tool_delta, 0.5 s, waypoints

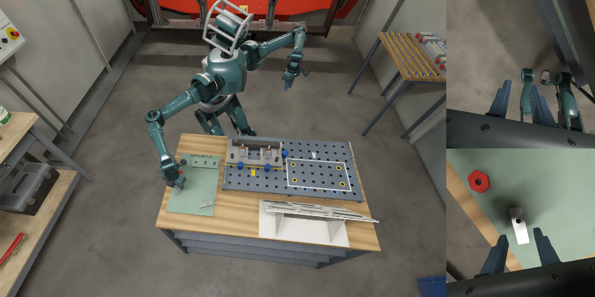R -271 1038 488, -1 100 0, 93 1 -37, 41. L 384 887 1087, 0 100 0, -76 0 -64, 30. Base. Camera 1915, -2 82 57, 100 3 0

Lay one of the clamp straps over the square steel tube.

R502500532500500500500 L500500500500500500500 B500500500
